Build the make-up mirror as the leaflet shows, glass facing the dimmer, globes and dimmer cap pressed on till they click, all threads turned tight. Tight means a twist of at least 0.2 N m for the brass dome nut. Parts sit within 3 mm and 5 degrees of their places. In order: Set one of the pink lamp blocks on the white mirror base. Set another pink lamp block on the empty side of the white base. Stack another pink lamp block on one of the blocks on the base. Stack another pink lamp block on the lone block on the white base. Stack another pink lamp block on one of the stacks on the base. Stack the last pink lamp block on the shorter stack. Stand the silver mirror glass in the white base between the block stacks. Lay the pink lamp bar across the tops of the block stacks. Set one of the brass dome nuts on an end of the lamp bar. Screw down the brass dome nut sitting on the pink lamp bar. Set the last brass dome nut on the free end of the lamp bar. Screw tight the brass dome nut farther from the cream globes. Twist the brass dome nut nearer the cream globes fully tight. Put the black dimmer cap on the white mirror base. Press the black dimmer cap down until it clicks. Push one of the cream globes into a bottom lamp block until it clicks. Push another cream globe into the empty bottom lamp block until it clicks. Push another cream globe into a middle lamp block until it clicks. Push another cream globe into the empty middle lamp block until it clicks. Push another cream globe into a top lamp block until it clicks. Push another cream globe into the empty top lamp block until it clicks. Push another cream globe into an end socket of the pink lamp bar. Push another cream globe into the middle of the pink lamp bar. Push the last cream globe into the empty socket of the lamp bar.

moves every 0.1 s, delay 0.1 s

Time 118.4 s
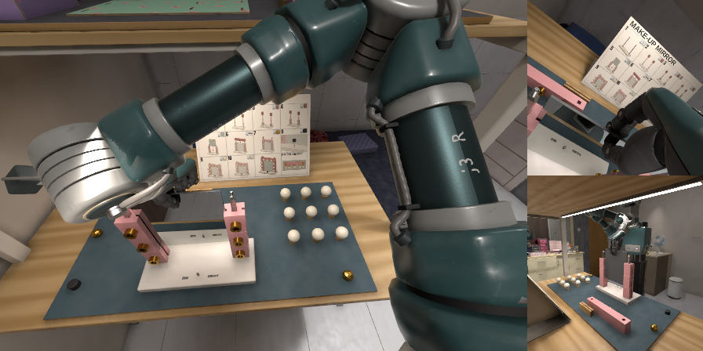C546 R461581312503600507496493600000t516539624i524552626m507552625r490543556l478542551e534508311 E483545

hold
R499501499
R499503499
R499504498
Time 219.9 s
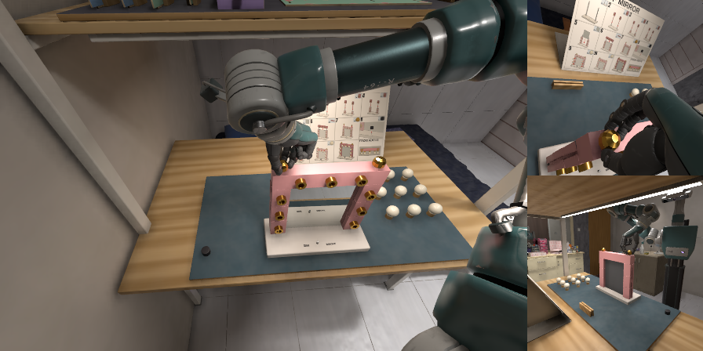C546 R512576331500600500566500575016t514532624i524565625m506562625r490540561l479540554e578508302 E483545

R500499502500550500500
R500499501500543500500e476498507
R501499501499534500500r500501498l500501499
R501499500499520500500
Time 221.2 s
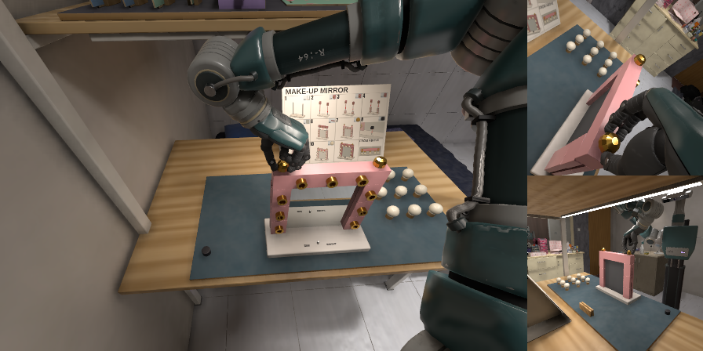C546 R513575332501600499599500514020t513527624i524563625m505562625r490542556l478542551e563505306 E483545

R499495497500452501500t501500500i500503500m500503500e531502489
R499499497500448500500t501495500i500506500m500507500r500499502l500499501e538510489
R499500497500448500500i500504500m501507500
R500500498500448500500t501496500r500498506l500498505
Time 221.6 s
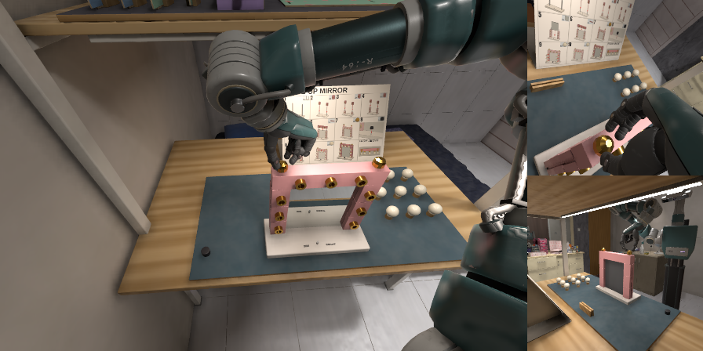C546 R513572332500600499564501577027t514526624i524569625m505567625r490542557l478541552e579508301 E483545

R500500498500447500500r500499504l500499504e552530483
R501500498500447500500l501498504
R500500498500448500500r500500502l501499503
R500502499500449500500
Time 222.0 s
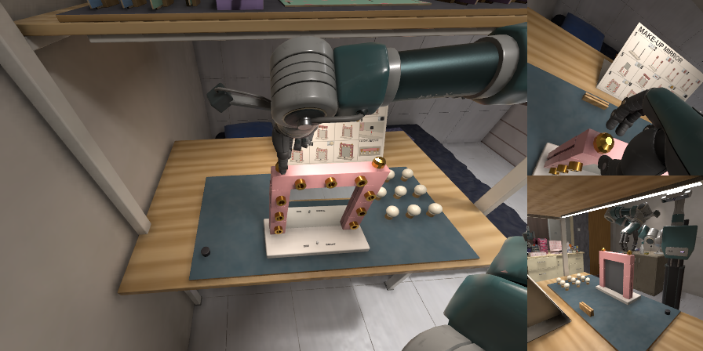C546 R513572331500600499502501600032t514523624i524570625m506570625r490540562l478539556e594518296 E483545

R500504500500450501500r500500502e531537481
R499507500500457501500r500500502l500500502
R499508500500465501500
R499506500500479501500r500500502
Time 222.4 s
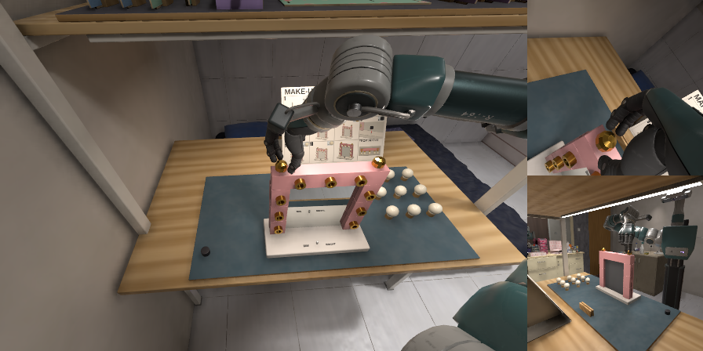C546 R512574332500600500433500574032t514523624i524570625m506570625r490540564l479538559e608534289 E483545

R499502500l500501501
R499500499500499500500
R499500498
hold
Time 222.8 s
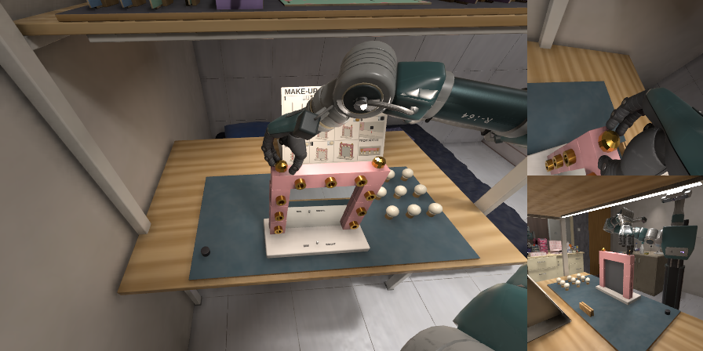C546 R512575332499600500424500565032t514523624i524570625m506570625r490540566l478539560e609535289 E483545

hold
R500500498500502500500t501505500i500496500m500495500
R499500498500504500500t501510500i500491500
R499500498500504500500t500504500i500496500m500495500
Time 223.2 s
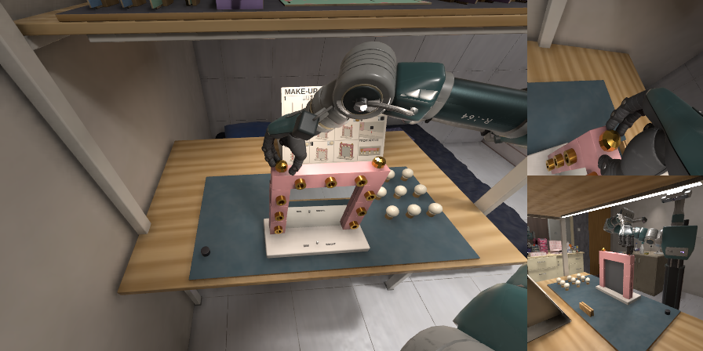C546 R513576332499600500425500566028t515525624i524568625m506568626r490540566l478539560e609535289 E483545

R499500498500505499500t500504500i500501500m500495500
R500500498500514499500t500503499i499497499m500498499
R500500497500525500500t501514496i499491498m500493497r500500498l500500498
R499500497500537500500t502519494i498488497m500490495r500500497l501500497e486479508
